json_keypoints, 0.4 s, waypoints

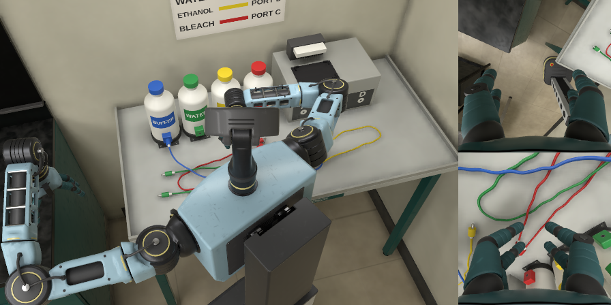R 384 -235 107, 2 -1 -100, 89 45 1, 31, tips 18 -24 131, 19 24 131, -19 24 131, -19 -24 131. L 409 366 316, 0 0 -100, 0 -100 0, 112, tips 19 66 131, 19 -66 131, -19 -66 131, -19 66 131. Base. Camera -389 349 1325, 50 -35 -79, -62 -79 -4
{"right": {"points": [381.9, -234.5, 227.2, 361.3, -246.8, 106.9, 407.0, -223.7, 107.6], "thumb": [18.3, -23.7, 130.9], "index": [18.6, 23.7, 131.0], "middle": [-18.6, 23.9, 131.1], "ring": [-18.6, -24.1, 130.9]}, "left": {"points": [409.2, 366.0, 436.0, 408.9, 300.0, 316.1, 408.9, 431.7, 316.0], "thumb": [18.6, 66.1, 131.0], "index": [18.6, -66.1, 131.0], "middle": [-18.6, -66.1, 131.0], "ring": [-18.6, 66.1, 131.0]}, "base": [0.0, 0.0, 0.000]}

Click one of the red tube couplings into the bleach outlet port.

{"right": {"points": [370.7, -319.4, 173.5, 345.6, -323.8, 53.4, 396.4, -314.9, 53.6], "thumb": [18.3, -23.9, 130.9], "index": [18.6, 24.1, 130.8], "middle": [-18.6, 24.2, 130.7], "ring": [-18.6, -24.3, 130.8]}, "left": {"points": [409.5, 365.7, 436.2, 409.1, 299.9, 316.2, 409.1, 431.6, 316.3]}, "base": [-0.1, 0.0, 0.000]}
